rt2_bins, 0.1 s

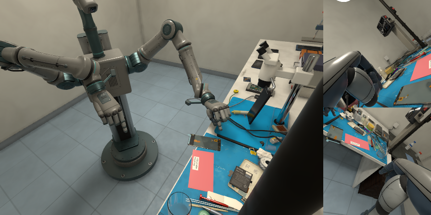R 534 0 155, 0 0 -100, 95 31 0, 65, tips 15 -10 122, 16 103 119, 6 37 87, -9 31 79, -18 32 71. L 661 384 70, 74 -8 -67, -66 7 -75, 0, tips 21 -45 84, 17 -54 121, 6 -37 89, -9 -32 78, -20 -32 71. Camera 1022 18 582, -74 24 -63, 37 93 -7

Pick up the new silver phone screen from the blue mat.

0 128 128 128 128 128 128 76 128 128 128 128 128 128 128 128 128 128 128 128 128 128 128 128 128 128 128 128 128 104 127 145 134 130 117 126 127 112 134 128 128 128 128 128 128
